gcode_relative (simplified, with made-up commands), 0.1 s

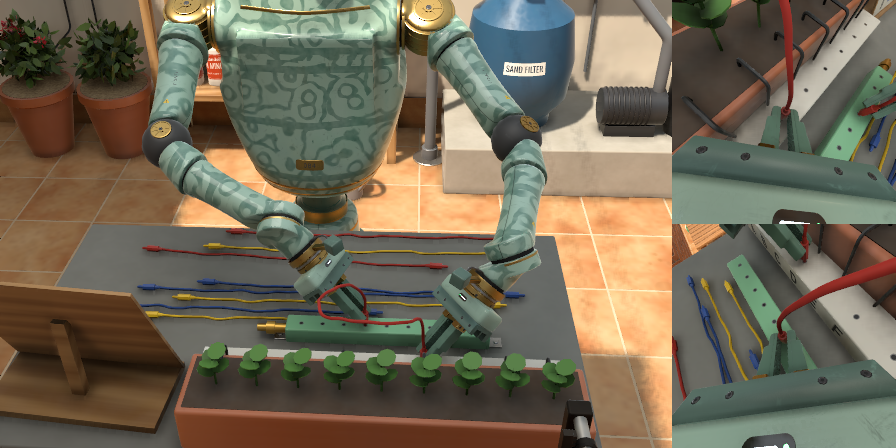R 549 137 60, 24 67 -71, 94 -35 -1, 11. L 645 256 67, 39 -62 -69, -85 -52 -1, 11. Base. Camera 1610 231 993, -81 -10 -57, -10 99 -3

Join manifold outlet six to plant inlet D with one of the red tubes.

T1 G91 G1 X-0.2 Y0.0 Z-4.5 A0.0 B0.0 C0.0 S0.0
T2 G91 G1 X0.8 Y0.1 Z-4.8 A0.0 B0.0 C0.0 S0.0
